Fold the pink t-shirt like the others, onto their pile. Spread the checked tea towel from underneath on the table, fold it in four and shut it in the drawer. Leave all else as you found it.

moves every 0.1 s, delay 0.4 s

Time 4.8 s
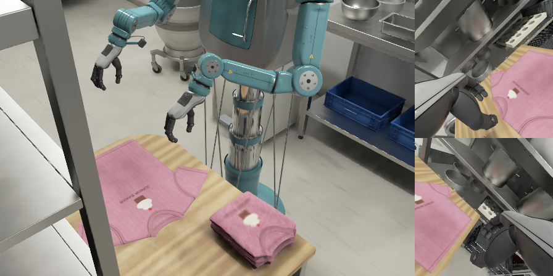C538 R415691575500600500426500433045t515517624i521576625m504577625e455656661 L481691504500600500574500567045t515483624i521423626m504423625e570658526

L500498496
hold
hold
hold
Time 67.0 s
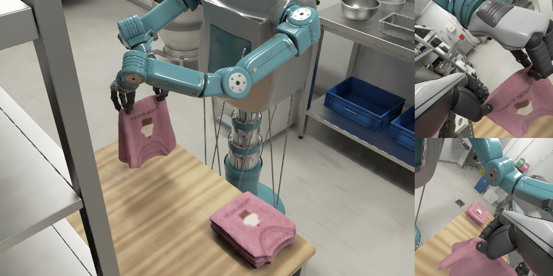C538 R462680540499600500567500425002t515541622i520557624m504558624e434666618 L439680519500600500567500426004t518461623i523442625m505442624e517655516

hold
hold
hold
hold
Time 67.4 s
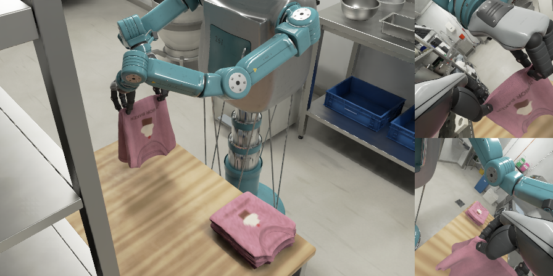C538 R462680540499600500567500425002t515541622i520557624m504558624e434666618 L439680519500600500567500426004t518461623i523442625m505442624e517655516

hold
B500505500
B500515500
B500526500
B500535501
B501543501
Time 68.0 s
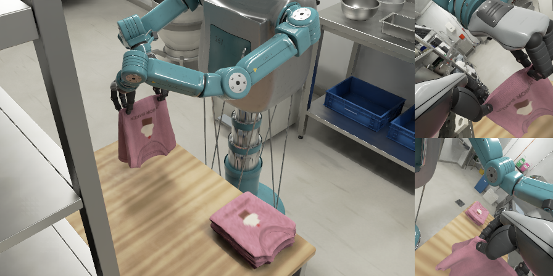C538 R462680540499600500567500425002t515541622i520557624m504558624e434666618 L439680519500600500567500426004t518461623i523442625m505442624e517654516

B501551500
B501557500
B500561501
B500564501
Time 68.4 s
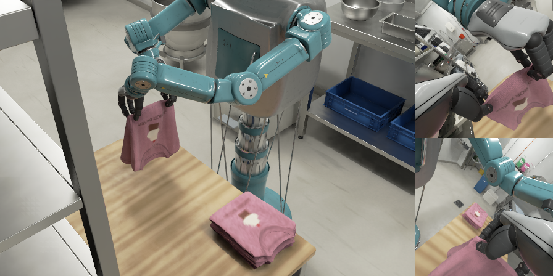C538 R471680531499600500567500426002t515541622i520557624m504558624e441666610 L447680510500600500567500426004t518461623i523442625m505442624e524654508

B501565501
B501564501
B501562500
R500500501 B501559500
